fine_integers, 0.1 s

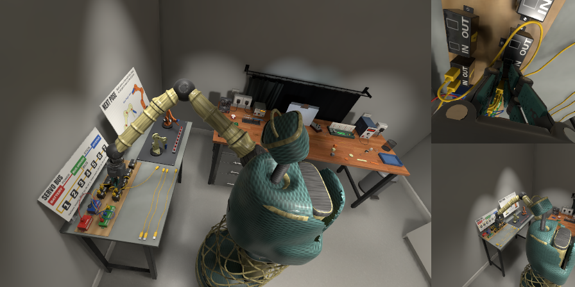R 811 -159 58, 2 26 -96, -100 9 0, 13. Base. Camera 402 508 1140, -10 -71 -70, -99 0 15
81058,-15920,5785,-19800,21656,2659,1288,0,0,0

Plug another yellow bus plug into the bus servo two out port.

80966,-15871,5305,-19850,21681,2701,6,-1,0,1
